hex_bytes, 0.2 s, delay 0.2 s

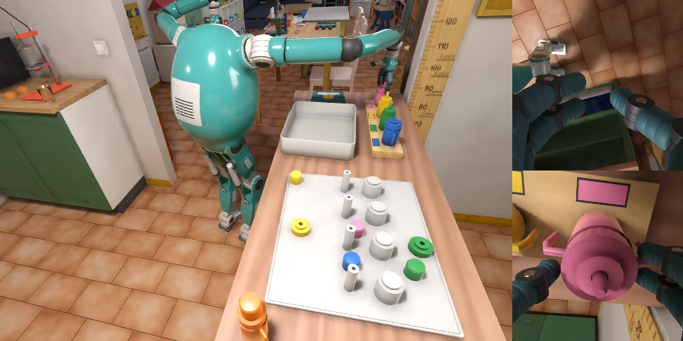R 578 531 1290, 2 100 1, 7 -1 100, 59, tips 0 -38 145, 12 39 146, -12 38 146. L -244 377 1742, 0 100 -1, 56 1 83, 19, tips 0 19 145, 12 -17 147, -12 -17 147. Base. Camera 1475, -4 61 79, 100 6 0

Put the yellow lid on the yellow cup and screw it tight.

8018027D18008008007318007F380080081A80080080C800800800800800800800DA9800800800800800800800800800800800800
